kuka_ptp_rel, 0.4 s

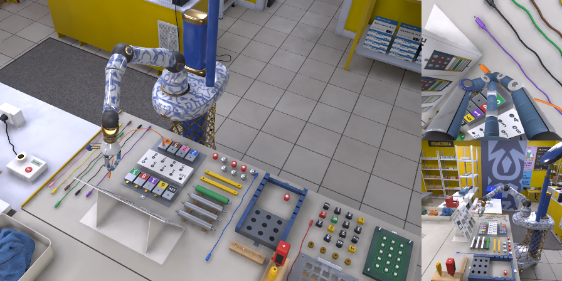R joints 26 55 47 81 130 -48 18, 674 25 938, 26 3 -96, -93 -25 -26, 0, tips 0 -5 148, 6 4 149, -6 4 149. Torso joints 573. Base. Camera 1536 928 2382, -62 -29 -72, -46 88 4

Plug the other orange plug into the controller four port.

PTP_REL {A1 -8.32, A2 2.15, A3 2.06, A4 -8.84, A5 2.01, A6 -25.28, A7 -17.62}
GRIP(11.0)
